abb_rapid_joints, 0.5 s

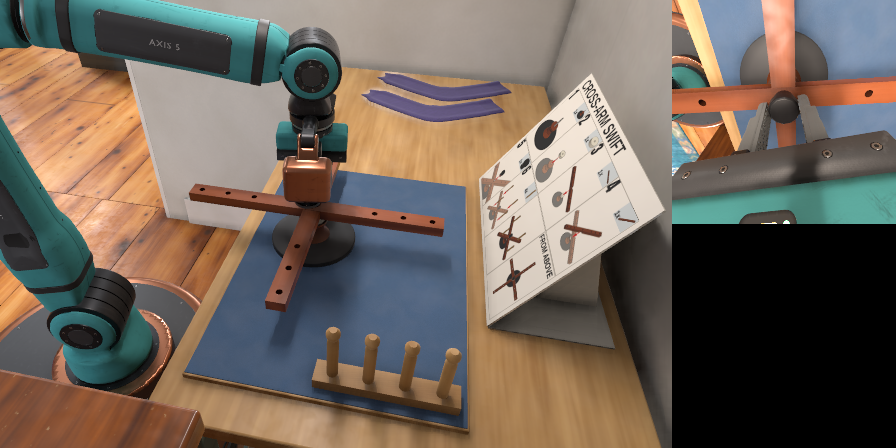R joints -6 -13 114 0 79 94, 522 50 122, 0 0 -100, 100 4 0, 34. Camera 597 -616 609, -4 77 -64, 100 7 2
MoveAbsJ [-6.3,-12.5,113.9,-0.1,78.5,94.2], vmax, fine, tool0;
g_MoveTo 34.3;

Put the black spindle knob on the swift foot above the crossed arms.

MoveAbsJ [-6.2,-12.5,113.8,-0.1,78.6,159.0], vmax, fine, tool0;
g_MoveTo 24.5;
